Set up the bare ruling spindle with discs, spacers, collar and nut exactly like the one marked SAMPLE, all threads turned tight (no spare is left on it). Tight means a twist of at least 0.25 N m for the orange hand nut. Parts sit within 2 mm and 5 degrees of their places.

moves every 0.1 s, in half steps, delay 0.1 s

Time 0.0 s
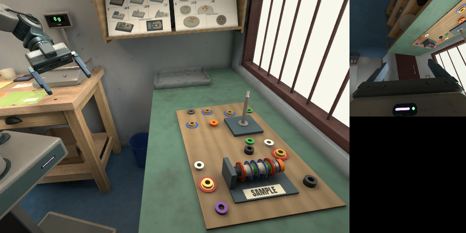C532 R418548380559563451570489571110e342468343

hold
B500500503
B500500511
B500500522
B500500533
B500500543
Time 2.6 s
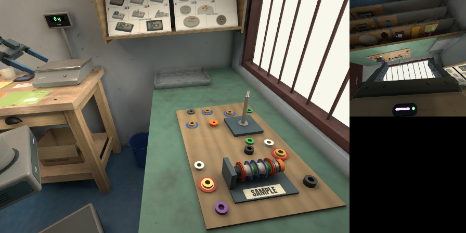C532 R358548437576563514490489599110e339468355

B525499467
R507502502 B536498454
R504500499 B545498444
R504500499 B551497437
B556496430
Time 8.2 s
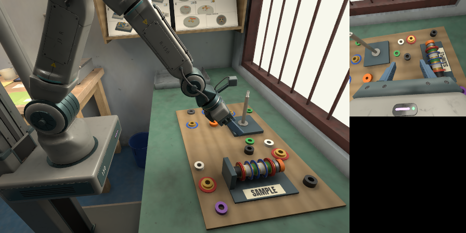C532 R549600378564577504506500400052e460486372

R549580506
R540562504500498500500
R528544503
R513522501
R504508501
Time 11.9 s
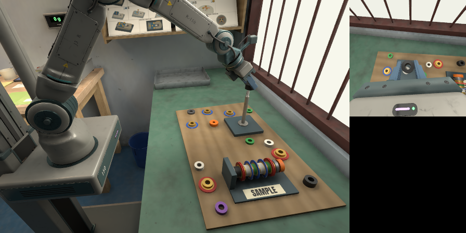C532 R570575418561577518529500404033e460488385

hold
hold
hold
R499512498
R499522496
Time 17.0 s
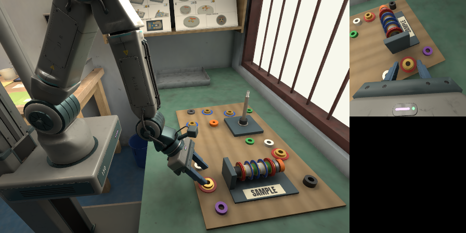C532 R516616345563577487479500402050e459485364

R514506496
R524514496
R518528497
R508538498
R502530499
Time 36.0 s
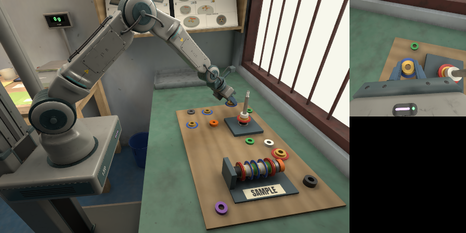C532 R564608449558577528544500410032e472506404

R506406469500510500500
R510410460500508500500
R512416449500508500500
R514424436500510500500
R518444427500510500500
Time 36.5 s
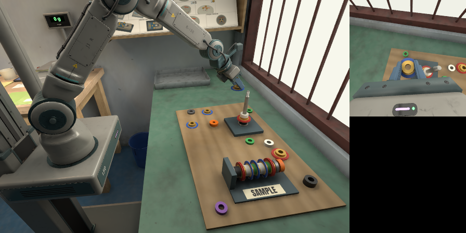C532 R567582436560577522534500406032e461491394

R520466420500508500500
R519486429500506500500
R512498449
R506502476
hold
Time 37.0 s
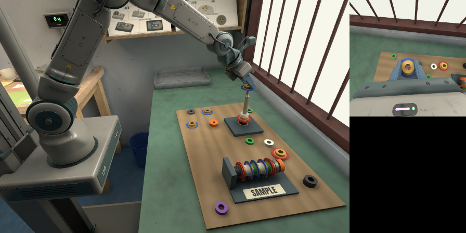C532 R571578421561577520530500405032e462489385

R499500498
hold
R500502500
R500510500
R500518500
R500526500
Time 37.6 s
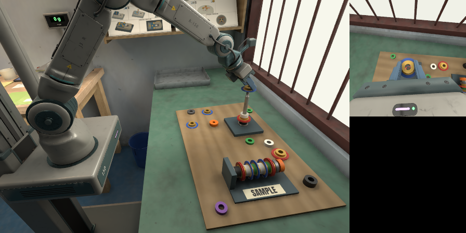C532 R571579421561577519530500405032e462489386

R502528499
R500528500
R500528500
R500534500
R500544500
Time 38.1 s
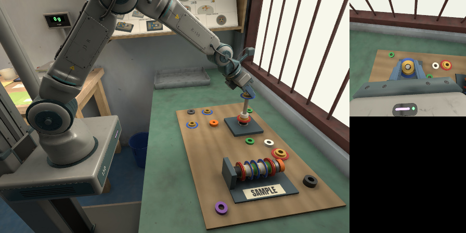C532 R571587421561577519530500405032e465492387

R502562499
R502570499
R502566499
R502552499
R502534499
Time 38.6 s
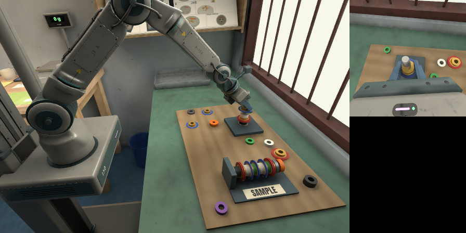C532 R571604420561577519530500405032e472499389

R502520499
R502508499
hold
R502504499500502500500
hold
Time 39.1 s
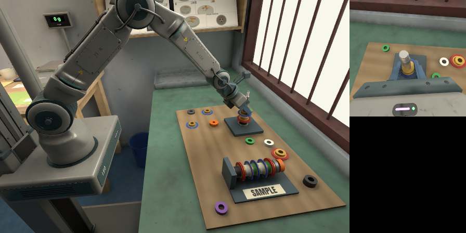C532 R571607420561576519530500405032e474501390

hold
R502504499500500500518
hold
hold
hold
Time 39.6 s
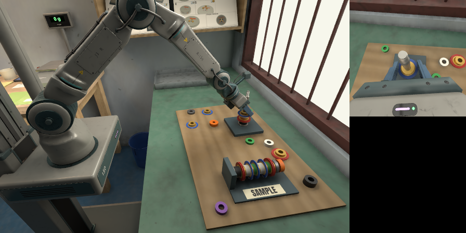C532 R571608420562576519530500404050e474502390

hold
hold
R478496502
R457492509
R449490536499506502500
R459494565499512504500
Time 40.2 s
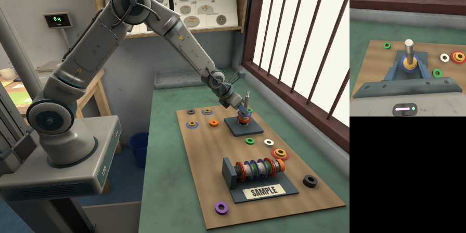C532 R565607422562576519529500404050e471499391

R489504586499512504500
R522514585499514504500
R549524576499514504500
R563530566499512502500
R571532552501512502500
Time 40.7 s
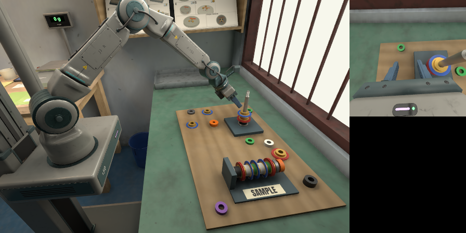C532 R569610443560579510517500401050e465507416

R573532541501512502500
R561528527501510502500
R544520517501508502500
R524508504500504500500
hold
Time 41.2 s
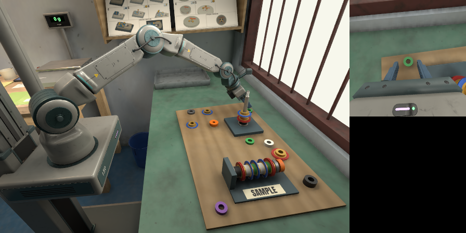C532 R584618452559581504507500400050e474530425

hold
hold
R513512501
R521526501
R521538501
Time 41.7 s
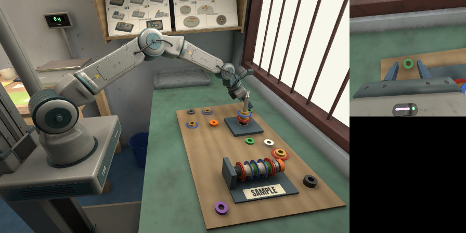C532 R587620451559581504507500400050e476535424

R517534502
R508526500
R504518499
hold
hold
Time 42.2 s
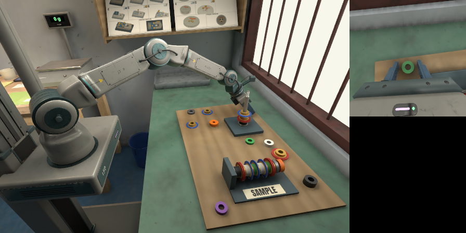C532 R589627452559580504508500400050e479541424

R498500501500500500460
R498500501500500500460
R500500500500500500460
hold
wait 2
R499474498
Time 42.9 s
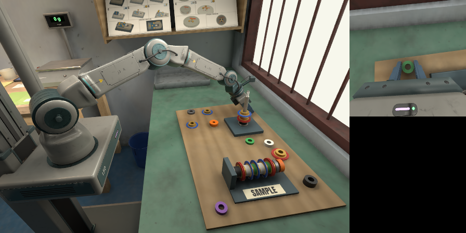C532 R589627452559580504508500400033e479541424

R497448497
R494420493500496500500
R493406487500492500500
R488400478500490500500
R482402472500488500500
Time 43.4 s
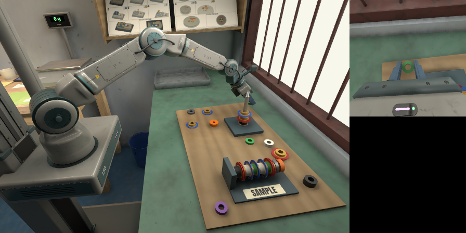C532 R588611450559580506511500401033e476529421

R478408462500488500500
R473414453500490500500
R466424443501490502500
R460436434499488502500
R457452424498488501500
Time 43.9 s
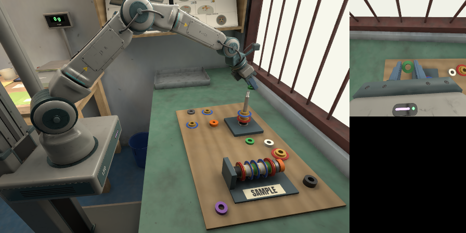C532 R582587439559580513521500402033e469505408

R457466422500490500500
R462482435501492502500
R473494453
R488500476500498500500
R496500493
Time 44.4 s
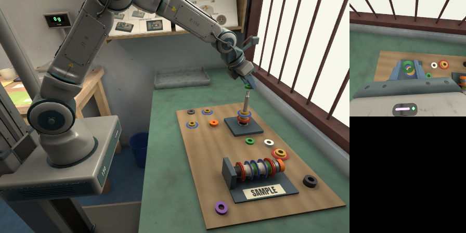C532 R571579421557580518529500404033e462491391

hold
hold
R500512500
R499522498
R499530498
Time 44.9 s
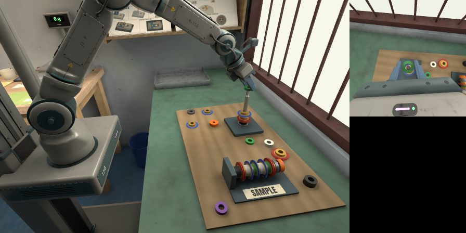C532 R571581420557580518530500405033e462491391

R499532498
R500534500
R501536502
R500548500
R500562500
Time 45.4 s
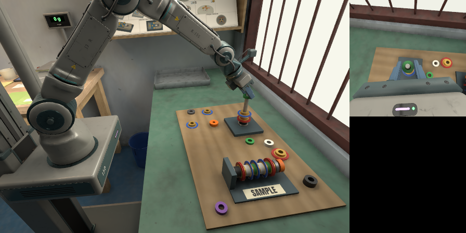C532 R571590420557580518530500405033e465493391

R500568500
R499564498
R499544498
R500524500
R500510500
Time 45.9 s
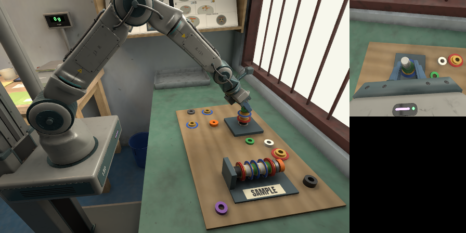C532 R571605420557580518530500405033e472500391

R500504500
hold
hold
R500502500500500500518
hold
hold
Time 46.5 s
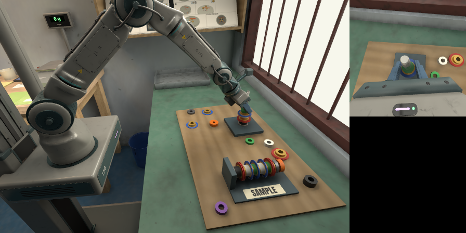C532 R571606420557580518530500405050e473501391

hold
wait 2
R474498496
R445498494499498502500
R417504499497494505500
R401514509498490507500
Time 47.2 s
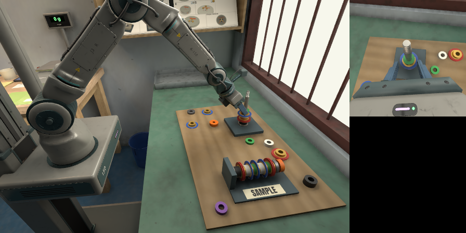C532 R563606419556581518531500405051e470498390

R393522518496488507500
R393526518496488507500
R393528524496488509500
R395528524496488509500
R396526523496488509500
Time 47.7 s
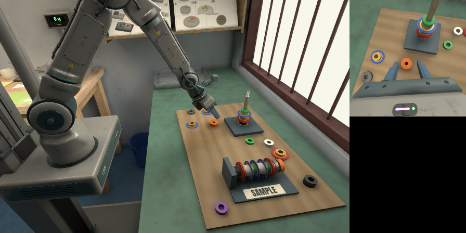C532 R531613425548585521542499409051e459488391

R400524522498488509500
R418518517498492507500
R442512509497494505500
R470506506
R490504503501498502500
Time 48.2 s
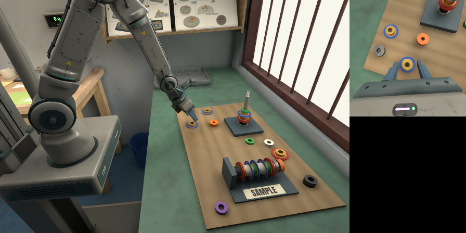C532 R512617429542588523549499413051e454486394

hold
hold
R509510504
R514522507
R512534505
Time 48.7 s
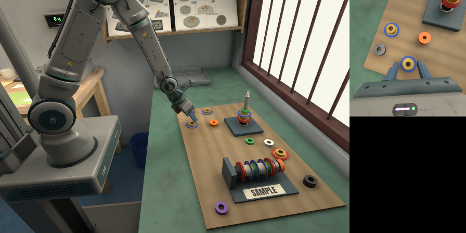C532 R512619429541588523549500413051e455487394

R504538501
R502528499
R500516500
R498508501
R500502500
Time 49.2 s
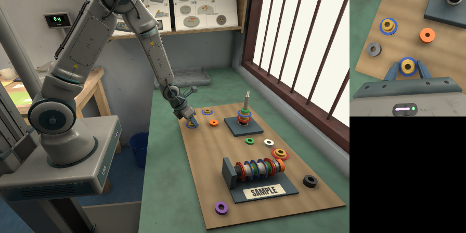C532 R513626430541588523549500413051e461492396

hold
R500498500500500500460
R500500500500500500460
R500500500500500500467
hold
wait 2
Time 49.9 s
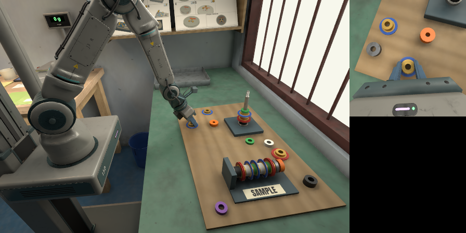C532 R513626430541588523549500413033e461492396

R506476498
R514450496
R530428494500504500500
R547418492500506500500
R559418489500508500500
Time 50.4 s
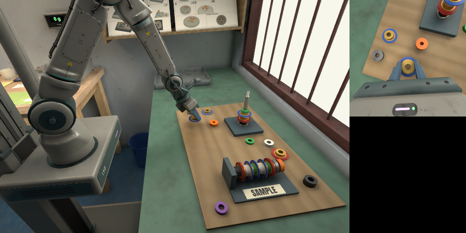C532 R518614429541588522547500412033e456487394

R565420487500508500500
R569424488500508500500
R573426487500510500500
R577430486500510500500
R579436485500510500500
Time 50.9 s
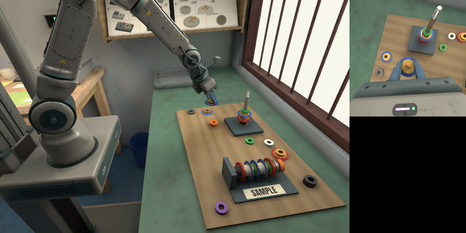C532 R537593426543588519540500408033e450483391

R585442484499510498500
R589446483499508498500
R591456482500508500500
R589468483500508500500
R573484487501506498500
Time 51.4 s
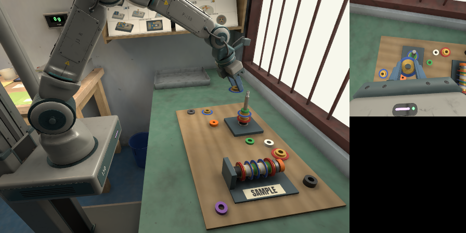C532 R561579422544589515532500405033e457487392

R554496492501504498500
R528498495
hold
hold
hold
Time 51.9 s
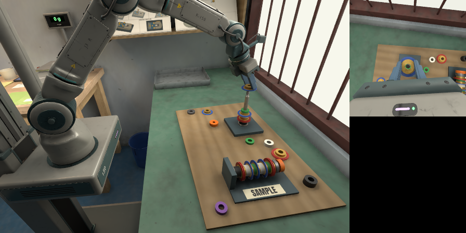C532 R571578420545588514530500405033e464493392

hold
hold
R500510500
R500522500
R500530500
R500530500
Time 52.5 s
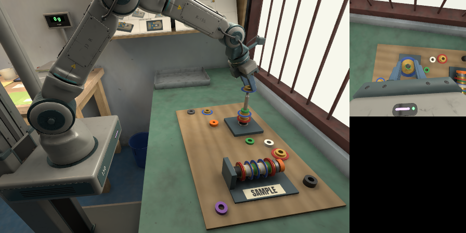C532 R571581420545588514530500405033e466494393

R498530501
R500532500
R500544500
R500554500
R500560500
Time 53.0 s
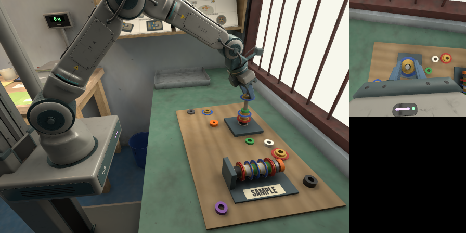C532 R571590420545588514530500405033e468497393

R499556498
R499540498
R500524500
R500510500
hold
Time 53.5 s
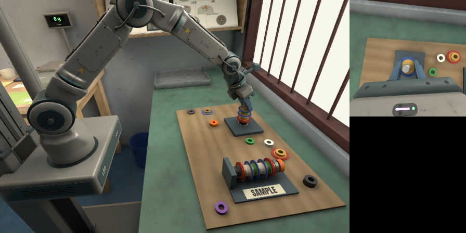C532 R571603420545588514530500405033e473502394

hold
R500500500500500500517
hold
hold
hold
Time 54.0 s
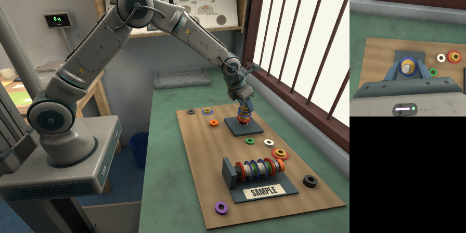C532 R571603420545588514530500405050e473502394

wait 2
R487498481500498500500
R473496462498494501500
R476494446497484503500
R486496438495472505500
R506504434495466505500
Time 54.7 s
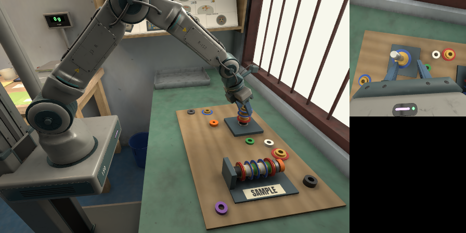C532 R566602412543589517538499408050e471498388

R522506442497466505500
R535512452497466505500
R542518456495466505500
R544524462495466505500
R545530466495466505500
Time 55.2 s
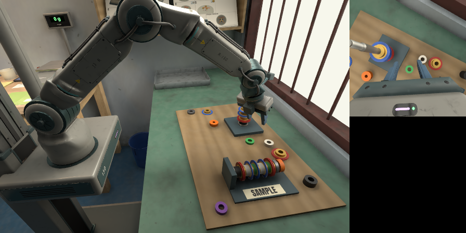C532 R574605398531592525566498425050e480505369

R540536465497466505500
R536540466497466505500
R527538470497470503500
R517534477497476503500
R507520486
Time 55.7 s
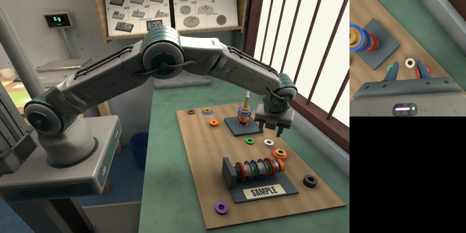C532 R584616389517594530587500451050e492528360

hold
R500498500500500500500
hold
R500502500
hold
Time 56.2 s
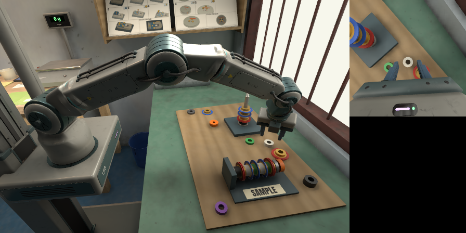C532 R584617388516594530588500452050e493529360

hold
R503514505
R505530511
R505540511
R505536505
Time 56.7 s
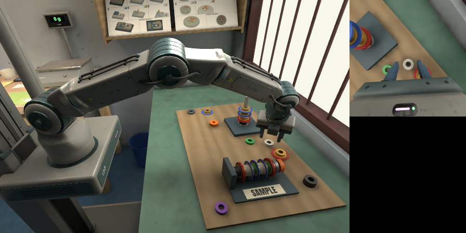C532 R585623390516594530587500452050e494533361

R502528501
R501516502
hold
hold
R500500500499500498460
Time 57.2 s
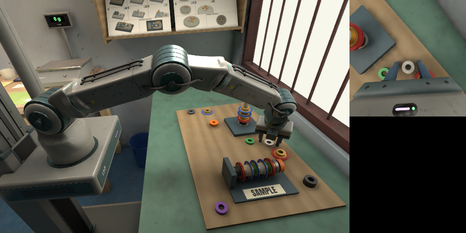C532 R585627390516594530587500452050e495536361

R500500500499500498460
R499500498500500500460
R499500498501500502490
R500500500500500500490
R501500502500500500490
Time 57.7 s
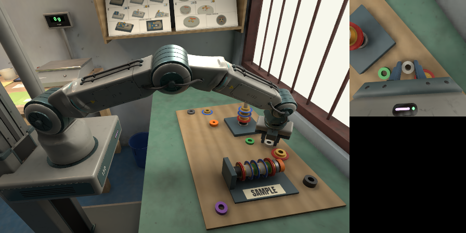C532 R585627390516594530587500452033e495536361

hold
hold
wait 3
R499472502
R498444507500502500500
R493422514500514500500
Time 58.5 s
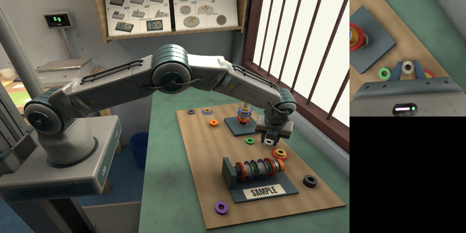C532 R585625390516594530587500452033e495534361

R489414521500528500500
R487410528500534500500
R483412531500536500500
R483416538500538500500
R482418542500538500500
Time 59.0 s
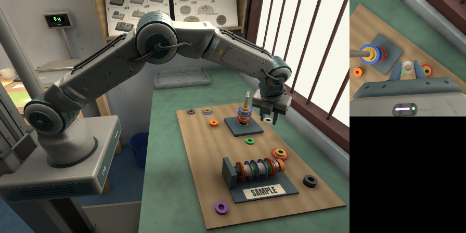C532 R582602396524594525573500432033e487516368

R477422547500538500500
R474428552500538500500
R471440561500538500500e457458565
R468454566502536501500e459468565
R471476561501528502500
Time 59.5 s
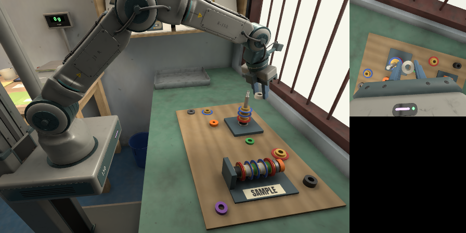C532 R576582410531594515544500410033e475501382

R477492545500518500500
R488500526
hold
hold
hold
